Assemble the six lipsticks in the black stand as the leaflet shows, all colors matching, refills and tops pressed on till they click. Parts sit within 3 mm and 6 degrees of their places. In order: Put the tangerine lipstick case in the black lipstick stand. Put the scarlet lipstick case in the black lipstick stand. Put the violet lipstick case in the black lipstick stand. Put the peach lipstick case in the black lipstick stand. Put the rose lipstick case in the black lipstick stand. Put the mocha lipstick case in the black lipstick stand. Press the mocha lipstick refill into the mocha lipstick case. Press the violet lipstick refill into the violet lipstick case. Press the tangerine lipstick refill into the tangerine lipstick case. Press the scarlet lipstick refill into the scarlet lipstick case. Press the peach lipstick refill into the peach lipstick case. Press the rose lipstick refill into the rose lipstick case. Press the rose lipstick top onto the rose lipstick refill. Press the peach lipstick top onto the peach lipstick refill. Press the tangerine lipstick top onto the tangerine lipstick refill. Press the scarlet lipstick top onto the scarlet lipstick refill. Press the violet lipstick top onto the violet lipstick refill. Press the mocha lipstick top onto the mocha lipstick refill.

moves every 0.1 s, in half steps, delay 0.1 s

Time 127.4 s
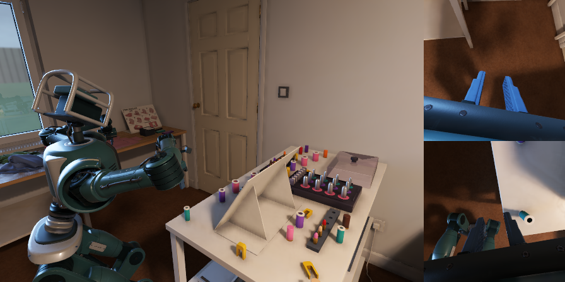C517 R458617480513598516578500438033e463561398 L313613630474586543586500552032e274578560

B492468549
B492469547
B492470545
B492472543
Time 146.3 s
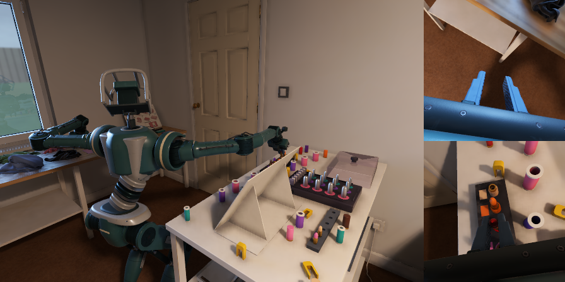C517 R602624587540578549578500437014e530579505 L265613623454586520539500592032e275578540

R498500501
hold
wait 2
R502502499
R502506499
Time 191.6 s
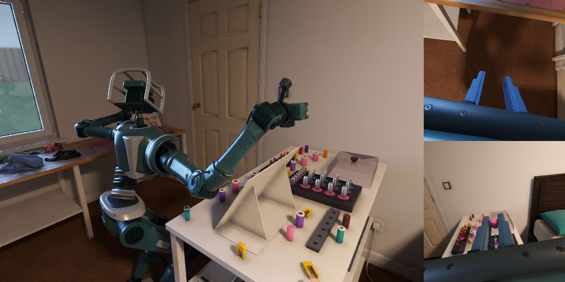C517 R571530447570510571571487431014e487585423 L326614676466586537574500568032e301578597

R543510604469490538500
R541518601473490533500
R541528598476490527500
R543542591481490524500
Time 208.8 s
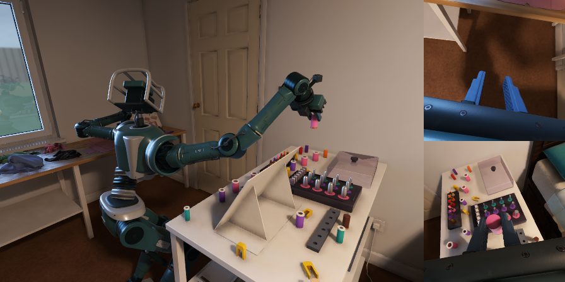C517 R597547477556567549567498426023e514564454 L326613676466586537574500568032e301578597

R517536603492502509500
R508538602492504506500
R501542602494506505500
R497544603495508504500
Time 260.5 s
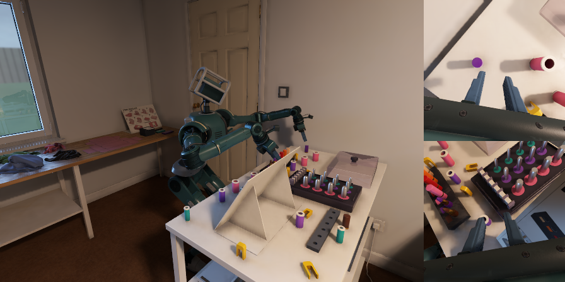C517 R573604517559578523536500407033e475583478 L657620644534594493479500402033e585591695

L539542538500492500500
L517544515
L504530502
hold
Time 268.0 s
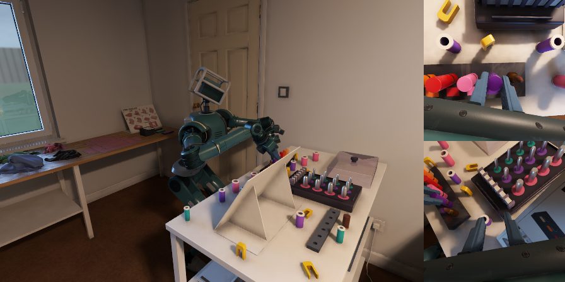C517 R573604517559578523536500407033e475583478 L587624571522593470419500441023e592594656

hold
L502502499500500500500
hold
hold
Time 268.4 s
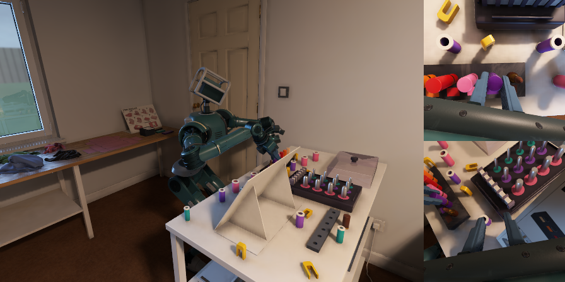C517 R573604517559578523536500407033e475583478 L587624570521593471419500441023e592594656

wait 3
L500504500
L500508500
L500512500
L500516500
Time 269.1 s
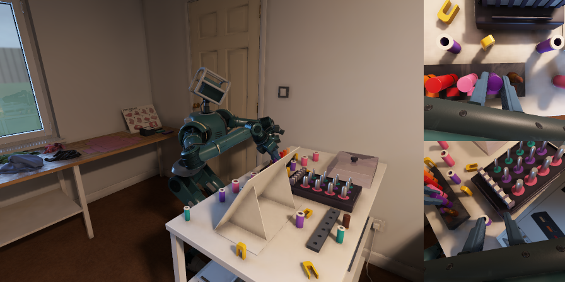C517 R573604517559578523536500407033e475583478 L587624570522593470419500441023e592594656

L500520500
L500526500
L500530500
L502502499500500500500
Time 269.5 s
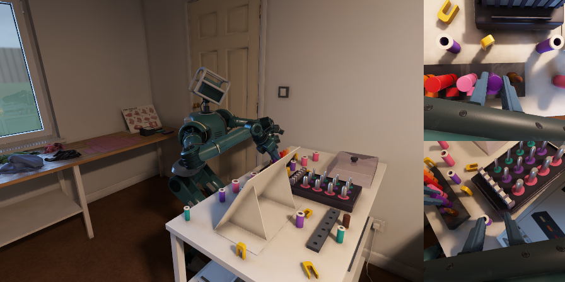C517 R573603517559578523536500407033e475583478 L587624571522593470419500441023e592594656

L503500500503500500500
hold
L500502500
hold
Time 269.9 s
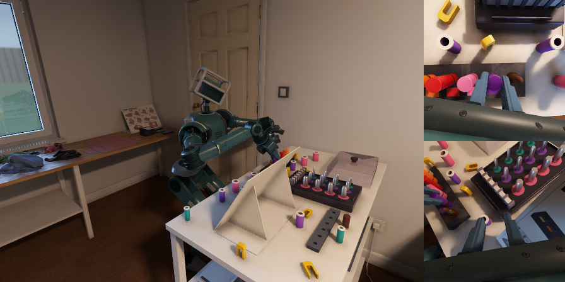C517 R573604517559578523536500407033e475583478 L587624571522593470419500441023e592594656

hold
L500502500501500502500
L498504501
hold
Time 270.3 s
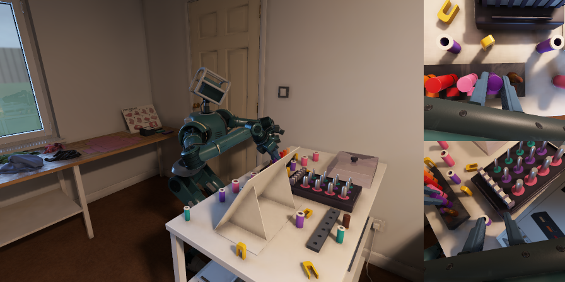C517 R573604517559578523536500407033e475583478 L587624570522593471419500441023e592594656

L500506503
hold
L500506503
L498506504
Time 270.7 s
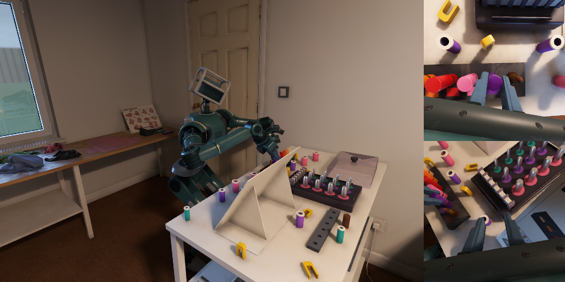C517 R573604517559578523536500407033e475583478 L587624571522593470419500441023e592594656

hold
L497506503
hold
L496506501
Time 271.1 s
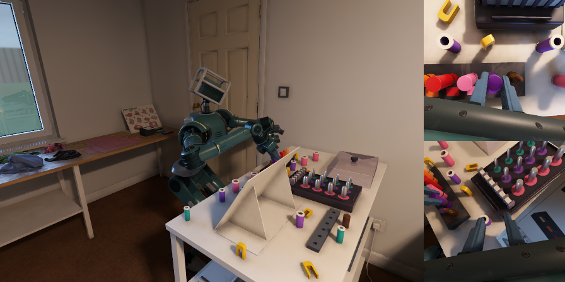C517 R573604517559578523536500407033e475583478 L587624571522593470419500441023e592594656

L499506498
hold
hold
L500506500
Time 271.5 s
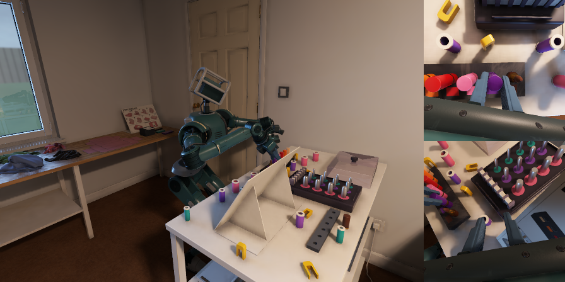C517 R573604517559578523536500407033e475583478 L587624571522593471419500441023e592594656

L500508500
L500508503
L500512503
L498516501
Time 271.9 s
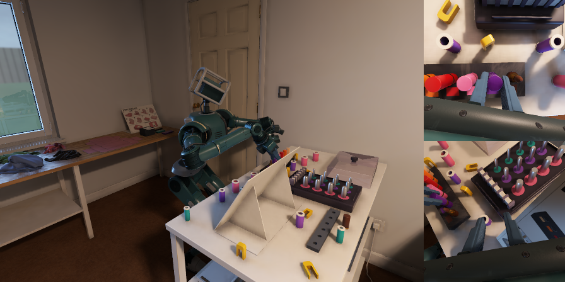C517 R573604517559578523536500407033e475583478 L587624571522593470419500441023e592594656

L498522501
L500526503
L502502499500500500500
L500502500503500503500
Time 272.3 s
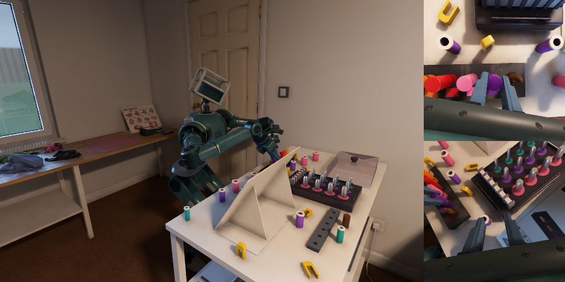C517 R573603517559578523536500407033e475583478 L587624571523592469419500441023e592594657

L500502500
hold
hold
hold
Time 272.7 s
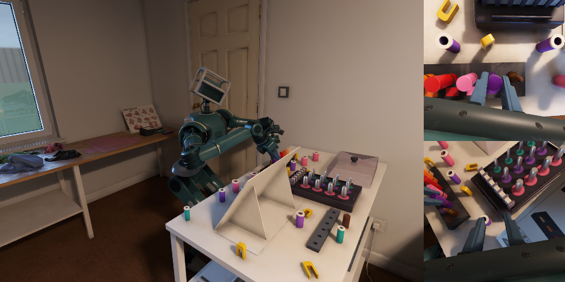C517 R573604517559578523536500407033e475583478 L586624571522593470419500441023e592594656

hold
L498502501503500500500
L498506501
L500508500
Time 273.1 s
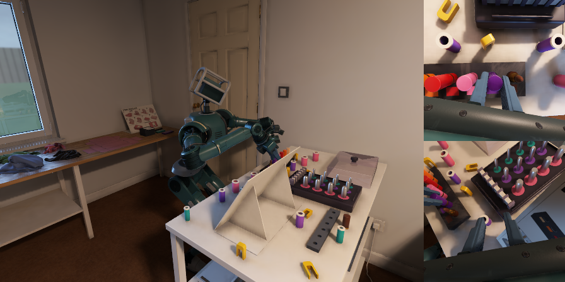C517 R573604517559578523536500407033e475583478 L586625571522593471419500441023e592594656

L500508500
L500508500
L498508501
L500510503
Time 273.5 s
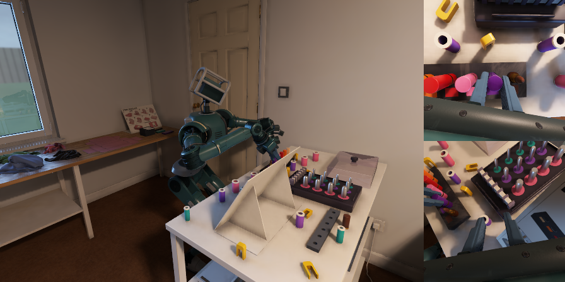C517 R573604517559578523536500407033e475583478 L587626571522593471419500441023e592595656

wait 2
L498508501
hold
L501508502
L500508500
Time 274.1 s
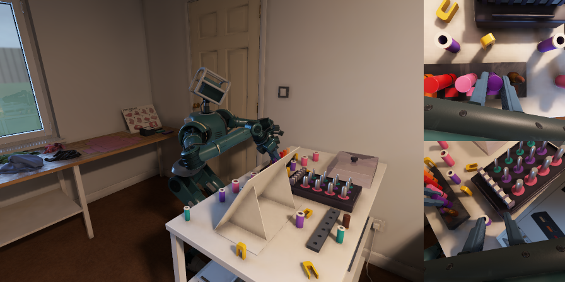C517 R573604517559578523536500407033e475583478 L587626571522593470419500441023e592595656

L499508498
L497508500
L497510503
L497508503
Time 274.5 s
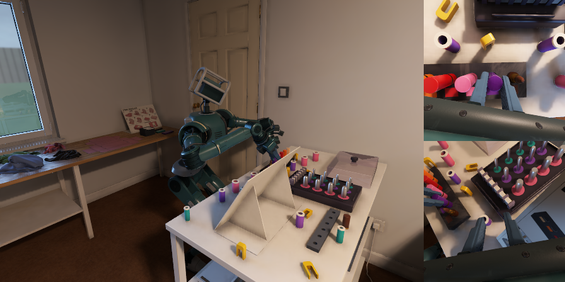C517 R573604517559578523536500407033e475583478 L586626571522593471419501441023e592595656

L497508503
L498508504
L499508506
hold
L501510504
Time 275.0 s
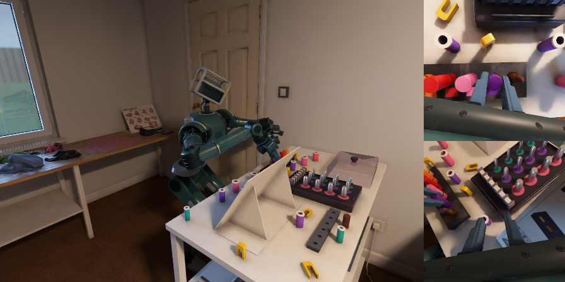C517 R573604517559578523536500407033e475583478 L587626571523593470419500441023e592595657

L503510503
hold
L503508500
hold
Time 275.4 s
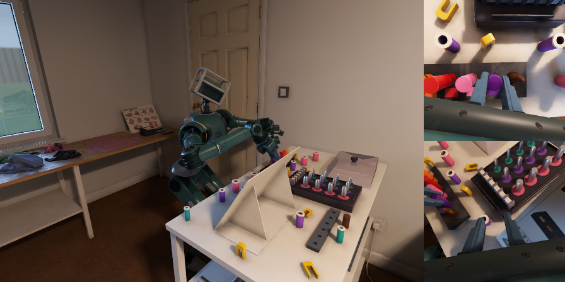C517 R573604517559578523536500407033e475583478 L587626571522593470419500441023e592595657

L503508497
L500508497
hold
L499508498
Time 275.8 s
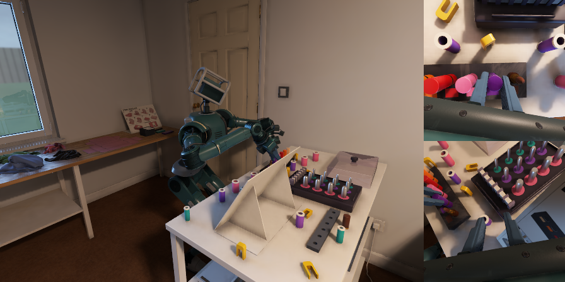C517 R573604517559578523536500407033e475583478 L587626570522593471419500441023e592595656

L496508498
L493508498
hold
L496508501
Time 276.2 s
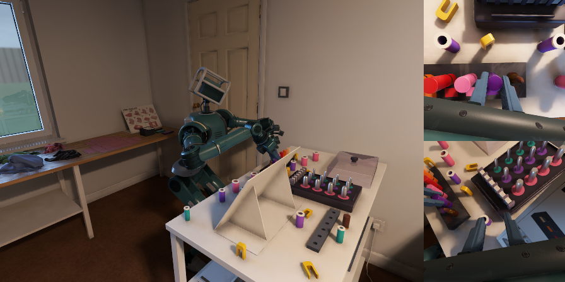C517 R573604517559578523536500407033e475583478 L586626570522593471420501441023e592595656

L495508504
hold
L497510505
L495510507
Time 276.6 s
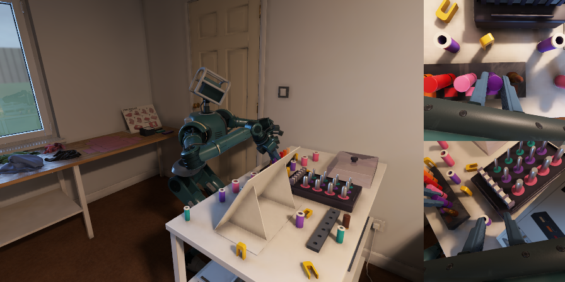C517 R573604517559578523536500407033e475583478 L586626570523593470419501441023e592595656

L496508508
L496508508
L498510507
L501510507
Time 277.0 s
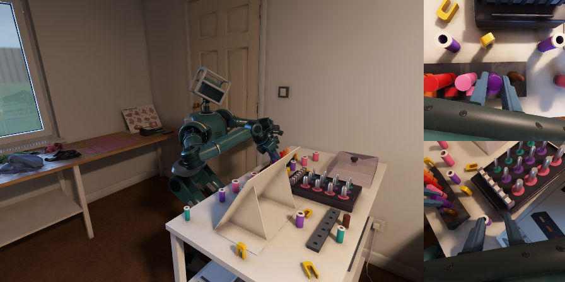C517 R573604517559578523536500407033e475583478 L586626571523592470419501441023e592595657

hold
L502510506
L504508505
L505510503
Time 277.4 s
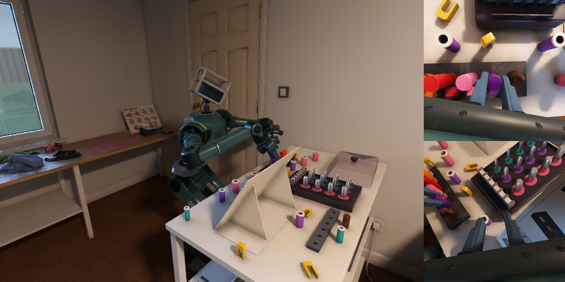C517 R573604517559578523536500407033e475583478 L586626571522593469419500441023e592595657

L505510503504500502500
L508508504
L507508502503500500500
L506508501500500500500
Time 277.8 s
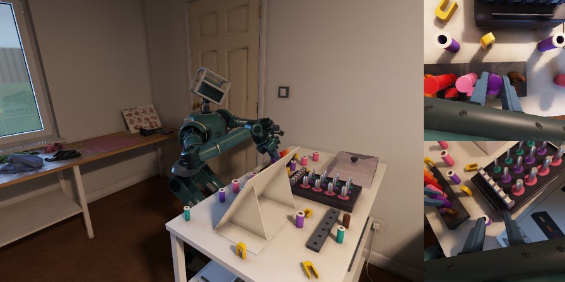C517 R573604517559578523536500407033e475583478 L587626571521593470419499441023e592595657

L503510500
L503512500498498501500
L502514499
L502516499500500503500
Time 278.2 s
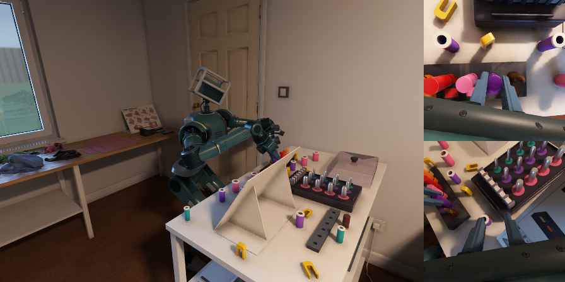C517 R573604517559578523536500407033e475583478 L587626571520593469419498441023e592595658

hold
L500518500503500503500
hold
L498516501
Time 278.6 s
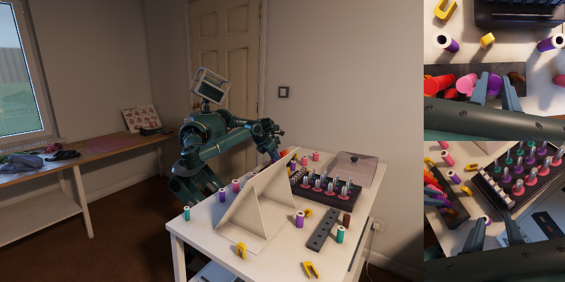C517 R573604517559578523536500407033e475583478 L587626571520593469419497441023e592596658

L502502499500500500500
hold
L502502499
hold
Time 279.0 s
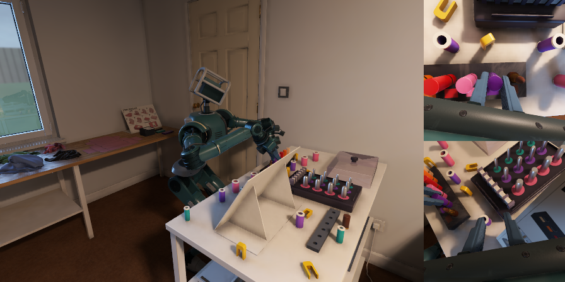C517 R573604517559578523536500407033e475583478 L587626571520593469419498441023e592595657

hold
L500502500500500500510
hold
hold
hold
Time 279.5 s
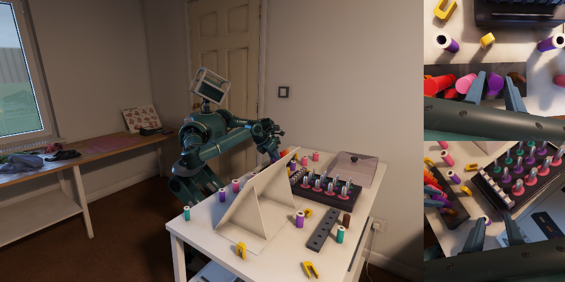C517 R573604517559578523536500407033e475583478 L587626571520593469419498441033e592595657

L500494500
L500478500
L504460502
L508444506500498500500
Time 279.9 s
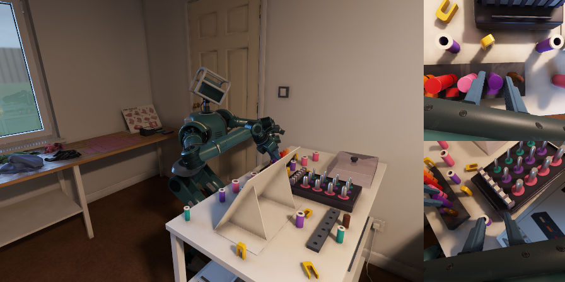C517 R573604517559578523536500407033e475583478 L587623571520593469419498441033e592594657

L518436519500494500500
L538444541500492500500
L558456561500488500500
L569468575500486500500
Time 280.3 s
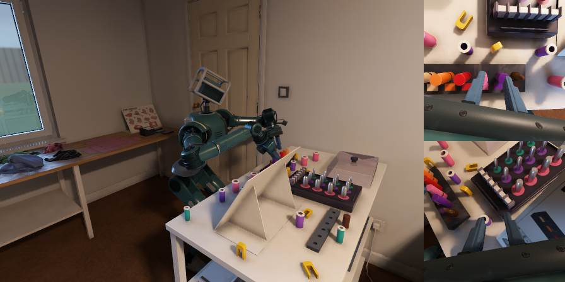C517 R573604517559578523536500407033e475583478 L593611577521593470422497438033e593588660

L573476580500484500500
L573482577500486500500
L565484571501488502500
L550486555
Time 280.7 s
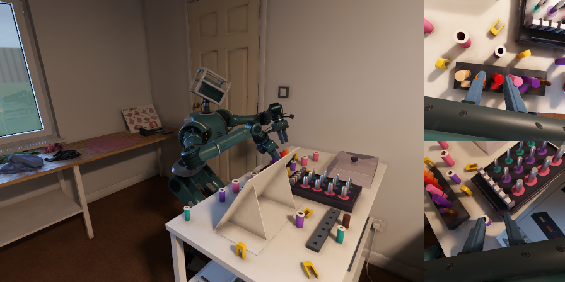C517 R573604517559578523536500407033e475583478 L606607591524593471428497431033e592587675

L535490536502496499500
L518496519
hold
hold
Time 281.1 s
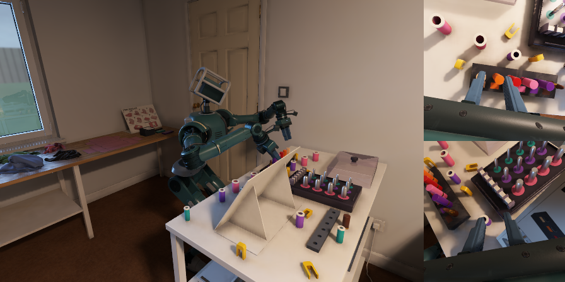C517 R573604517559578523536500407033e475583478 L613605600525593473430497428033e590586681

hold
B500500497
B500500490
B500500480
B500500471
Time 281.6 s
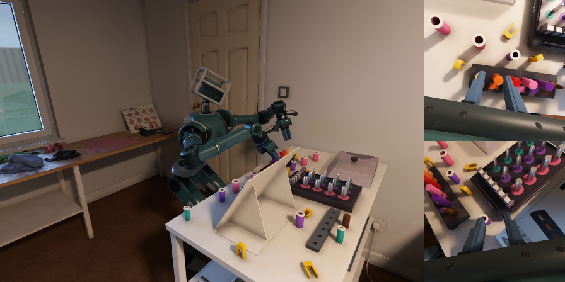C517 R572604516559578522535500406033e473583478 L613605599524593473430498429033e591586680

B499500462
B499500453
B499500445
B500501438
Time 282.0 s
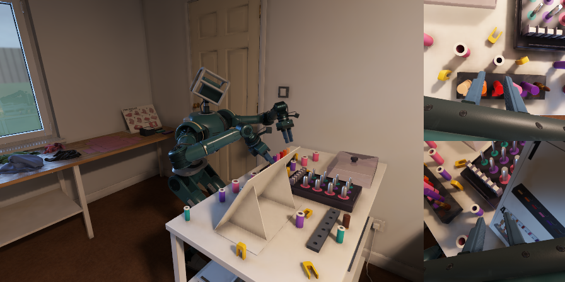C517 R561604507561578516525500403033e459583480 L611605585521593470422498437033e597586668

B499501432
B499500426
B499500422
B499500419
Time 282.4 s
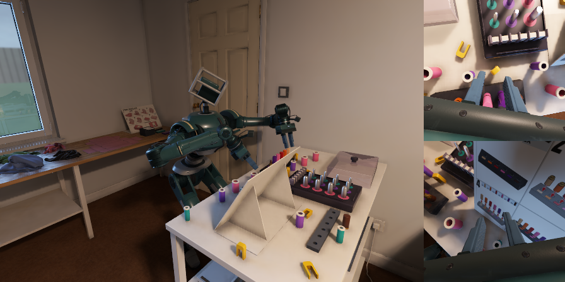C517 R538604494563578504505500400033e433583487 L603605560515593467412498453033e605586644

B499501418
B499501416
B499500416
B499500417
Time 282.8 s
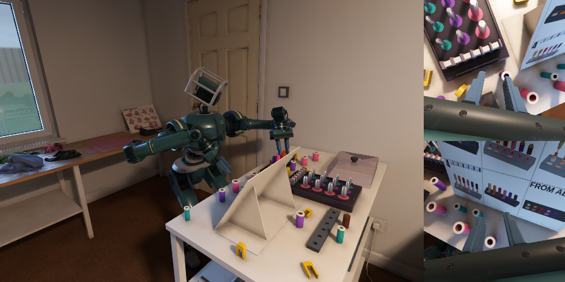C517 R508604484562578488481500402033e404583503 L586605533507593464403498476033e609586614

B499500420
B499501423
B500500428
B500500433
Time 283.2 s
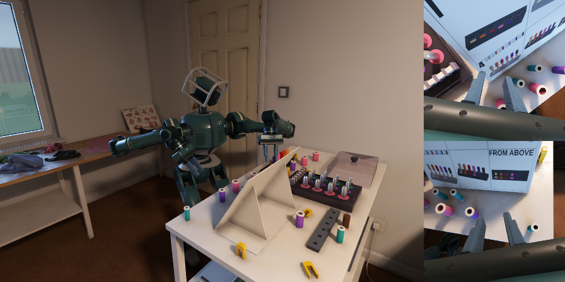C517 R476604482557578474459500409033e380583524 L564605511498593464400498499033e605586584

B499500439
B499501446
B499500454
B500500463
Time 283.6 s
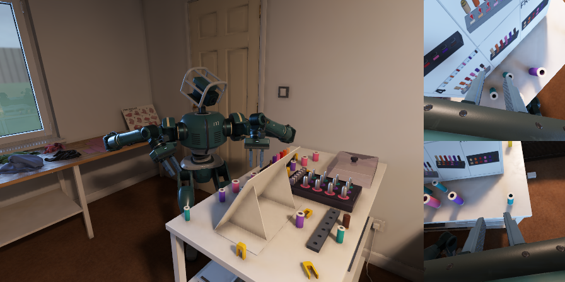C517 R452604485552578464443500418033e365583545 L543605498492593465402498518033e597586562

B500500472
B500500481
B500500491
hold
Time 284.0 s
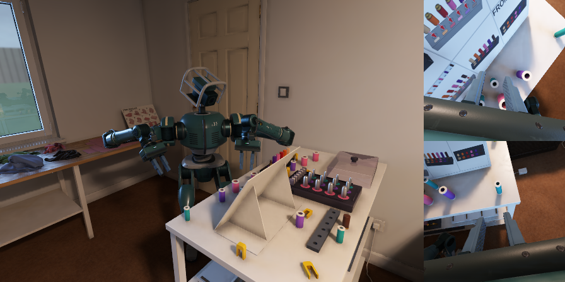C517 R441604488548578460436500423033e359583555 L533605492488593465404498526033e592586552

hold
hold
hold
hold
Re500502500 Le509474508
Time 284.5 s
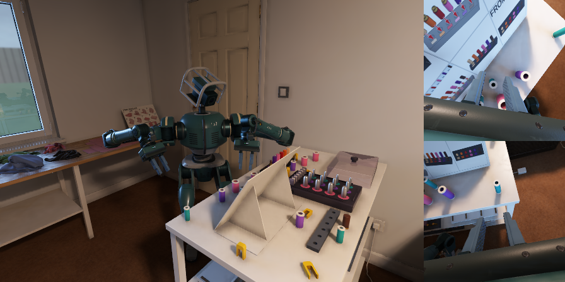C517 R440604488548578460435500424033e359583556 L532605492488593465404498527033e592586551

Le515456516
L501500502e515450519
Le510448518
Re500496500 L502500499e507446518
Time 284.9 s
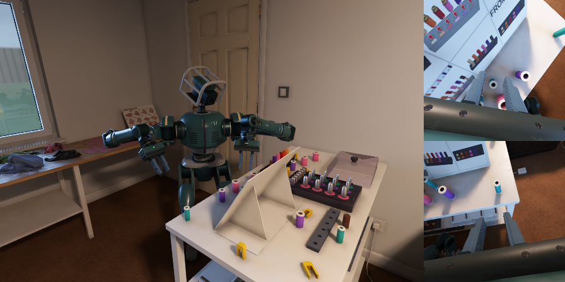C517 R440604488548578460435500424033e359584555 L532605492488593465404498527033e594579554

L502498499e505450516
Le503452516
L501502502e500454516
L503500500e497456515
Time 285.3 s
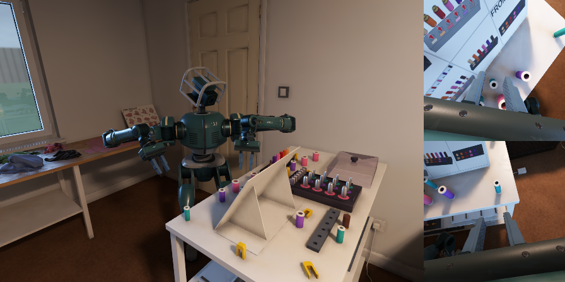C517 R440604488548578459435500424033e359583556 L532605492488593465404498527033e595569557

Le498472510
hold
L500500500502500499500
hold
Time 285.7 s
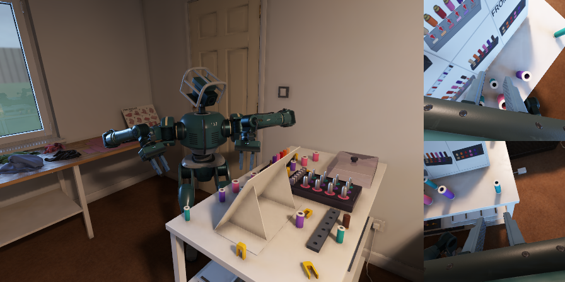C517 R440604488548578460435500424033e359583556 L532605492488593465404498527033e595563560

L498500501500500500500
L500496500501496502500
L509482498505484503500
L516468495511472504500
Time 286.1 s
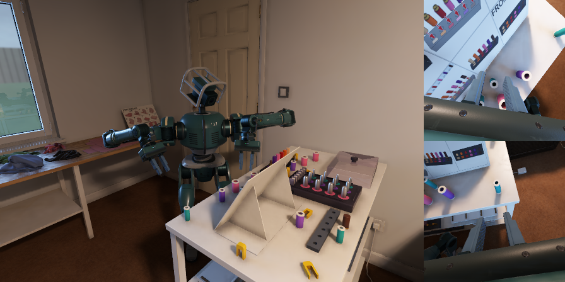C517 R440604488548578460435500424033e359583556 L532604492488593466403497526033e595562559

L521464491515458506500
L524464491519448508500
L526466491519444510500
L526468491517444512500e482476494
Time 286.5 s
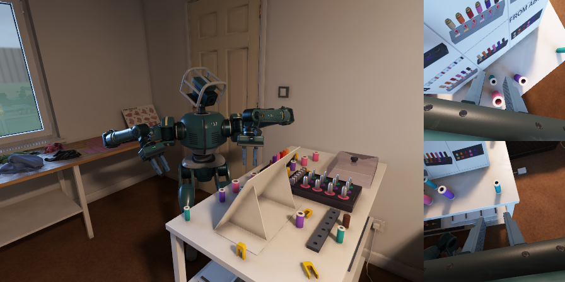C517 R440604488548578460435500424033e359583556 L536598491493596473400492497033e592559558

L525470490517442512500
L524470488517442515500
L525470487515442516500
L525472487513442515500
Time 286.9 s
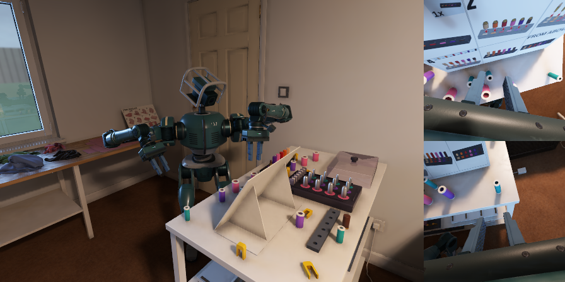C517 R440604488548578460435500424033e359583556 L542591489492598484412486456033e589555556

L524472488511442517500
L525474487511442517500e495488504
L525474487508442516500
L524474485508442516500
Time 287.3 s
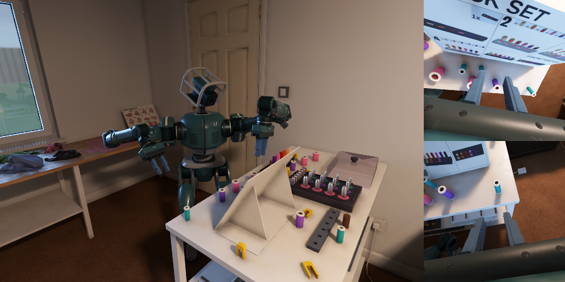C517 R440604488548578460435500424033e359583556 L547585486486598489440482422033e587554556

L524474485508442516500
L525476483508442516500
L523476484508442516500
L523476484511442517500e492490499
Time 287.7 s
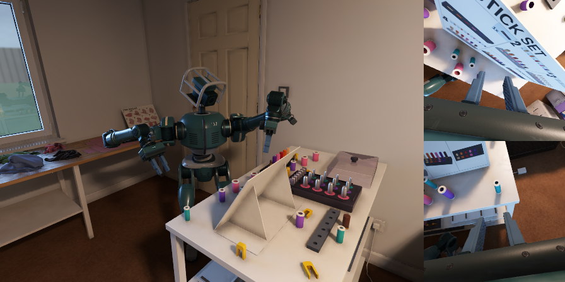C517 R440604488548578460435500424033e359583556 L552580483479597488480483403033e587553556

L524478485511444517500e493488501
L524480485511444517500e494492499
L526482484511442517500e494496499
L525484483511442517500e493496498
